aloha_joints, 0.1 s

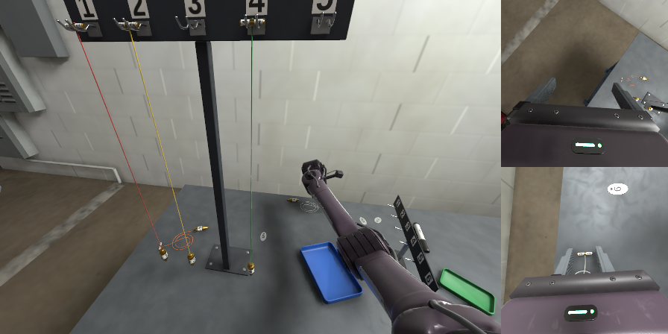R joints 50 30 -13 41 20 -95 76, 589 -579 19, -17 -43 -89, -93 37 0, 42. L joints 153 57 -125 94 -80 15 123, 562 359 380, 54 0 -84, 1 -100 0, 110. Torso joints 577. Base. Head -22 31. Camera 139 -34 591, 79 -32 -52, -37 -93 0
[2.673, 0.998, -2.179, 1.635, -1.399, 0.262, 2.150, 1.00, 0.879, 0.519, -0.223, 0.709, 0.347, -1.649, 1.323, 0.38, 0.577, 0.000, 0.000, 0.000, -0.383, 0.542]

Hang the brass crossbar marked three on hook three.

[2.672, 0.998, -2.179, 1.636, -1.399, 0.261, 2.151, 1.00, 0.878, 0.516, -0.221, 0.697, 0.347, -1.637, 1.325, 0.38, 0.577, 0.000, 0.000, 0.000, -0.381, 0.542]
